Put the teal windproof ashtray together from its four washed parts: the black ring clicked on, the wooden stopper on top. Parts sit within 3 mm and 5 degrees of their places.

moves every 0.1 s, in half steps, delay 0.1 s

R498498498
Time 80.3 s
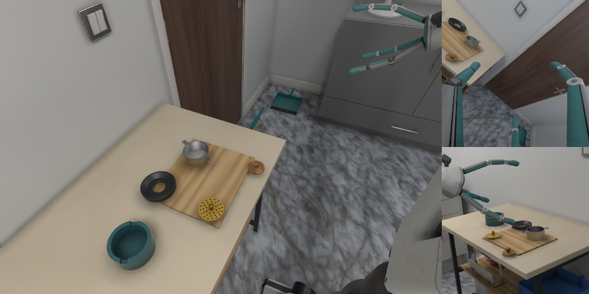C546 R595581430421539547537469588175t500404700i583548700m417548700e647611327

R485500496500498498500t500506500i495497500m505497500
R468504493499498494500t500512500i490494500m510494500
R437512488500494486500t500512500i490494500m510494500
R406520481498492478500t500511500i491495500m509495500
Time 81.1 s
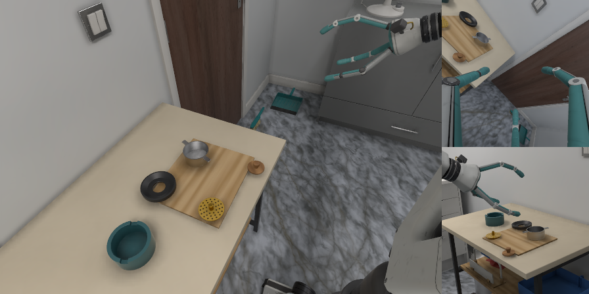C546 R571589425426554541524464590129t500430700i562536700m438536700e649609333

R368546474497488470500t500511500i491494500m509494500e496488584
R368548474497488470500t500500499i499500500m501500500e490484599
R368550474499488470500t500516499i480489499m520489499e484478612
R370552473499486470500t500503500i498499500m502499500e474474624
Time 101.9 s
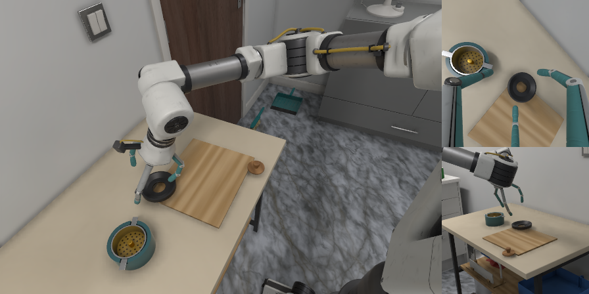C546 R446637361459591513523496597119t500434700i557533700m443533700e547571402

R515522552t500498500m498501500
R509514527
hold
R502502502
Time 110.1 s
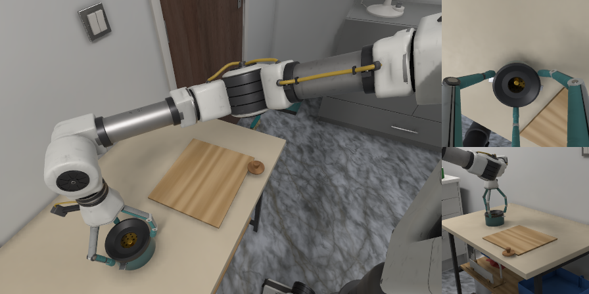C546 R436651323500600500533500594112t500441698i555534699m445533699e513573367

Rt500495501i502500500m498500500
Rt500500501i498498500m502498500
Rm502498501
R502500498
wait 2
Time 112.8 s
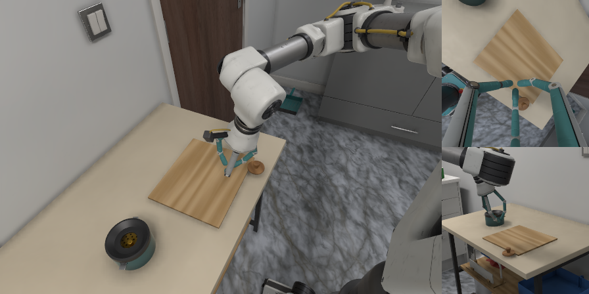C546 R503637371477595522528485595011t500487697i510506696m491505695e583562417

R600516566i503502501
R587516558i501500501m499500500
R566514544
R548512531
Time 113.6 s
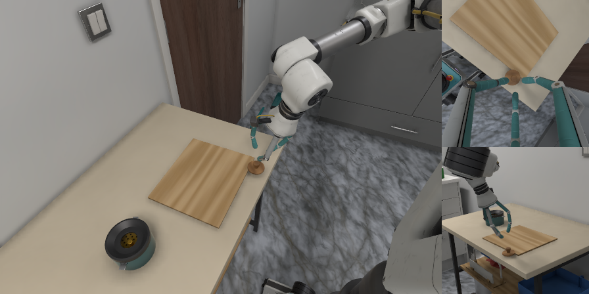C546 R527641387476594523528483595035t500476699i521512700m480512700e616550416

hold
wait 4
R496516501
R495538505
R492566512
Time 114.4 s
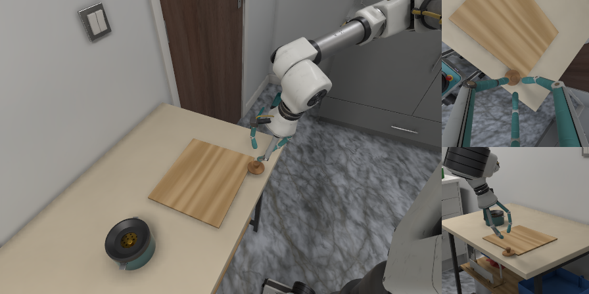C546 R526644388476594523528483595035t500476699i521512700m480512700e616551416

R492580513
R492576512
R493562507t500503500i497498500m503499500
R495542505t500508500i492496500m505498500
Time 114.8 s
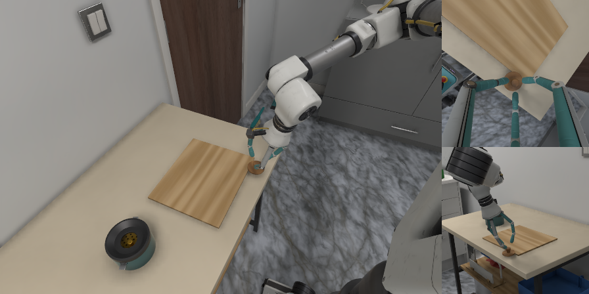C546 R525655390477594523528483595035t500476699i521512700m480512700e614555416

R496528503t500505500i495497500m504497500
R498514500t500505500i495497500m504497500
Rt500504500i497498500m504497500
Rt500503499i496498499m504498499
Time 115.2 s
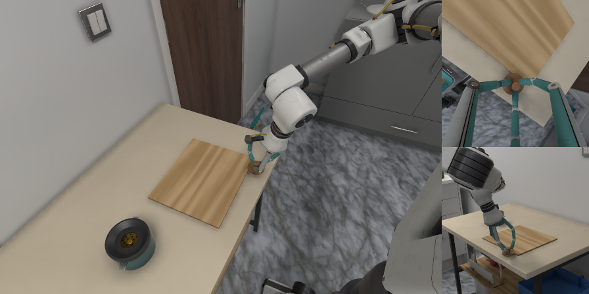C546 R524660391476594523528483595021t500484700i514508700m485509700e612558415

Rt500508497i489493495m511494496
Rt500513495i481489492m518490492
Rt500515494i479488491m520488491
Rt500514495
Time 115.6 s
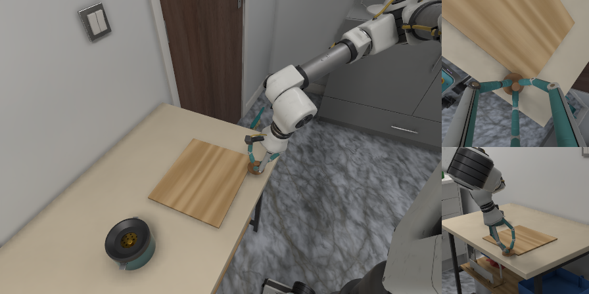C546 R524660391476594523528483595017t500486698i512507699m487508699e612558415

hold
R499488496500498500500i480489492
R497468494500494500500
R484442487500488500500
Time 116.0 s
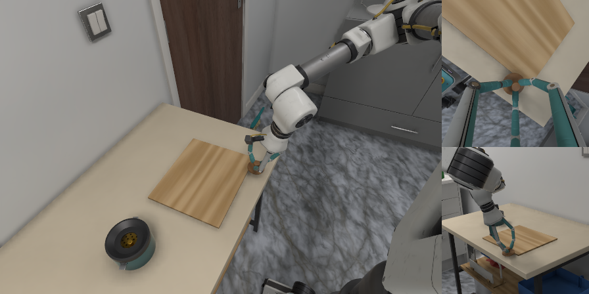C546 R524659391476594523527484595016t500486698i512507699m487508699e613557415

R465418471500480500500
R441408453500474500500e459486511
R420414436500470500500e429500512
R404428425502468500500e403512512
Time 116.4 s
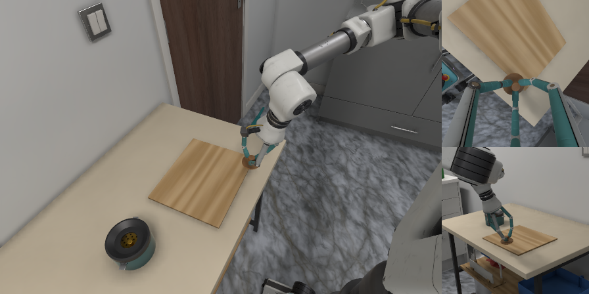C546 R516645384473594520514484598016t500486698i512507699m486508699e607555417

R395442418502468500500
R393454417500468500500
R390462415500468500500
R390470413500468500500
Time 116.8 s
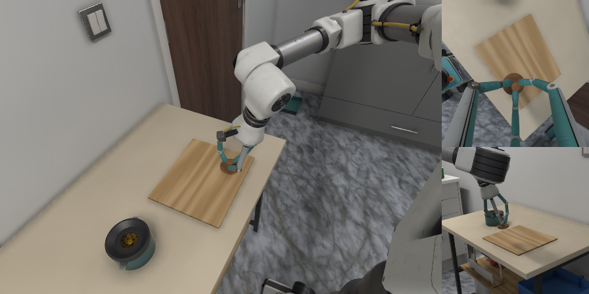C546 R498637371470594515495483599016t500486698i512507699m486508699e586560417

R386476412500468500500
R386482412500468500500i480490492
R386486412500468500500
R386492412500466500500
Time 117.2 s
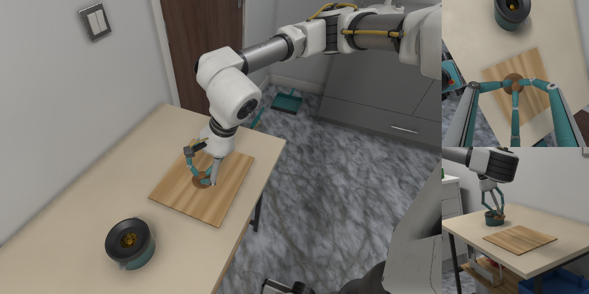C546 R479634356469595509477483596016t500486698i512507699m486508699e563563412

R386496412500466502500
R386500412500468502500
R388504411500468502500
R392508415500472500500
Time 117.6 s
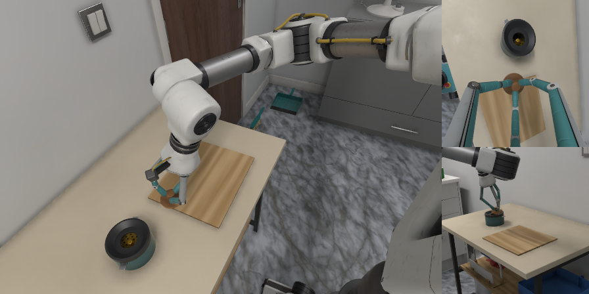C546 R462634343468595504461483591016t500486698i512507699m486508699e548565406

R400514422
R418516435500490502500
R439514451
R462510468
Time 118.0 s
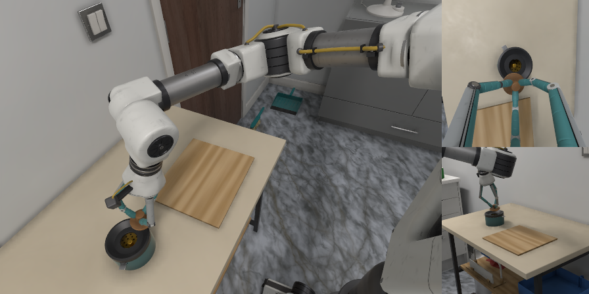C546 R444637329468595500452483586016t500486698i512507699m486508699e530566392

hold
hold
hold
hold
hold
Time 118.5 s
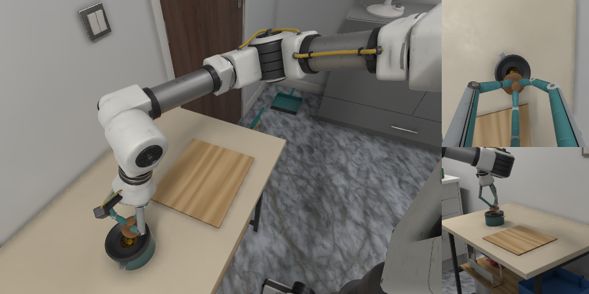C546 R442638328467594500452483586016t500486698i512507699m486508699e528567391

R492502491502500498500
R486504486501500496500
R476508478503500493500
R471512474505500491500
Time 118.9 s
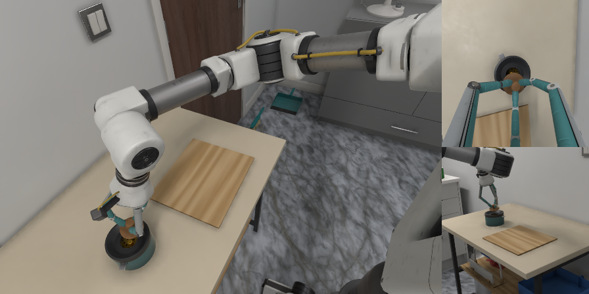C546 R440638327469595501452483586016t500486698i512507699m486508699e527567389

R474514478
R481516483503500495500
R490520489
R497524494t500512496i479490491m520488491
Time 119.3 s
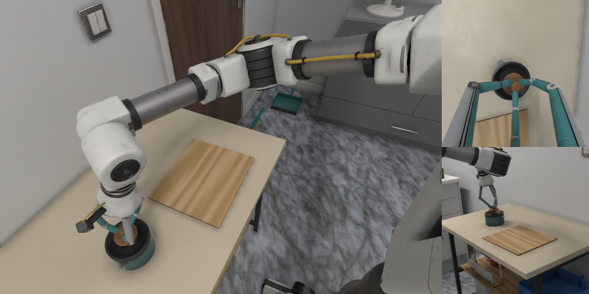C546 R436642324472596503451484586016t500486698i512507699m486508699e521567383

R499526496
R502526498
R502526498
R500524498500500498500
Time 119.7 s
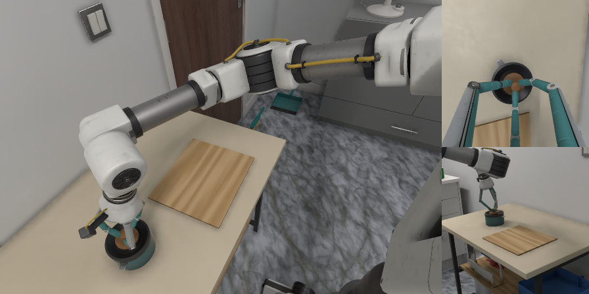C546 R436647324472596503451483586016t500486698i512507699m486507699e522569382

R498520498500500490500
R494522499499500480500
R492526499497500472500
R492526499497500468500
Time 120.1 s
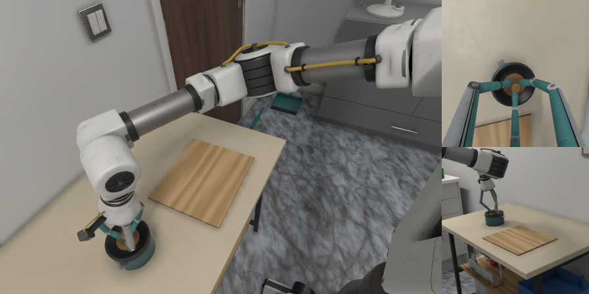C546 R436649323481598502450489586013t500488697i510507698m488507697e519569378

R492530501497500468500
R492536501497500468500t500511496i484489492m517490494
R494534501498500476500
hold
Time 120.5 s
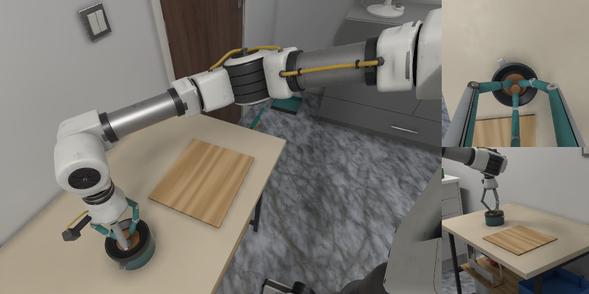C546 R436650324496600500449498586012t500488696i509507697m488507696e514568372

hold
hold
hold
R504514499t500509498i488492496m513492496
R504500499t500503499i496497499m505497499
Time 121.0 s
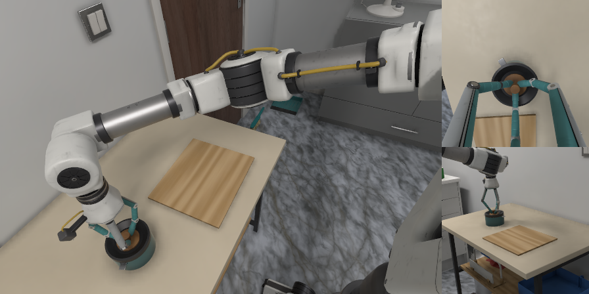C546 R436650324500600500449500586012t500488696i509506696m488507696e512568368

R504498499t500499500i501500500m500500501
R504494499t500499500i501501500m499501500
R506480499t500499500i501501500m498501500
R510462498501500504500t500501500i499500500m500501500
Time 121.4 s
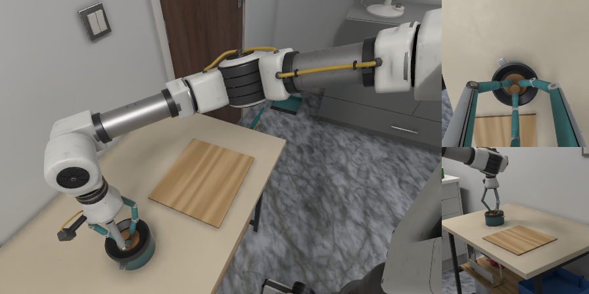C546 R436650324500600500449500586016t500486697i511507697m487508697e512567369

R522438498501500516500t500498500i501501500m498501500
R538424498501500528500t500489501i509505500m491505501
R553420499500500538500t500481502i518509501m485509502
R559422498499500543500t500479502i520510502m482510502e570492590
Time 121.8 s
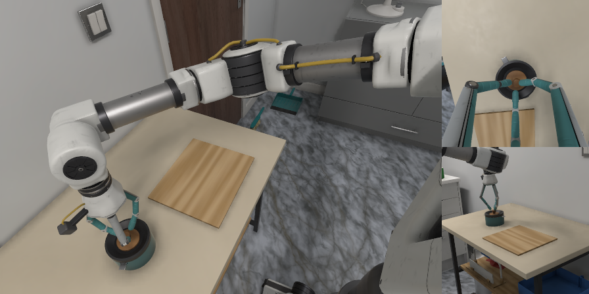C546 R438642324493600500449496586025t500481697i515510697m483510697e515565377

R558424496499500543500t500485501i514508501m487507501
R554428495499500541500
R539436493499500533500t500497500i503502500m497502500
R525450494500500524500
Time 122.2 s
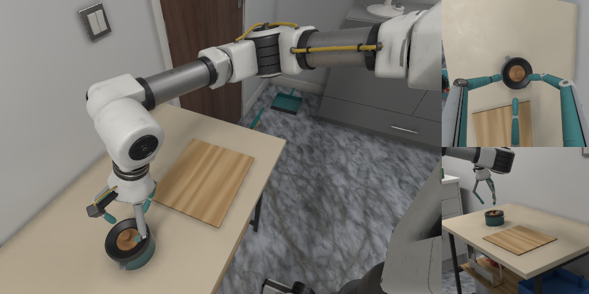C546 R447628324466594500452483586070t500459699i536521699m465520699e529562393

R511468494500500514500t500499500
hold
hold
hold
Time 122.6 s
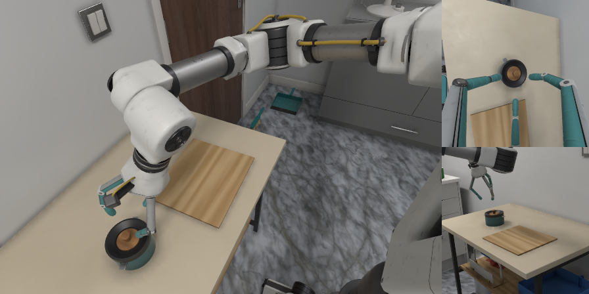C546 R448622324458591500454479586071t500458699i536521699m464521699e531561395

hold
hold
hold
hold
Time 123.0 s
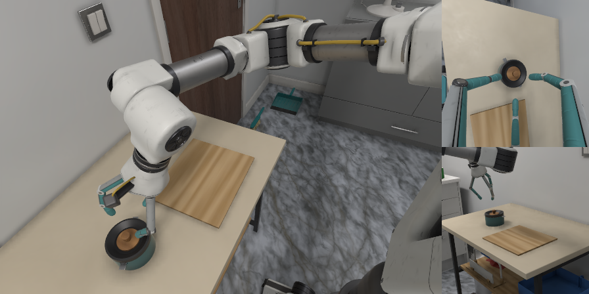C546 R448622324458591500454479586071t500458699i536521699m464521699e531561395

R502498498
hold
hold
hold
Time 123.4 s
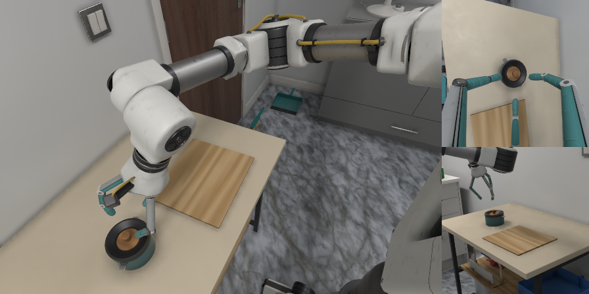C546 R448622324458591500454479586071t500458699i536521699m464521699e531561395

done
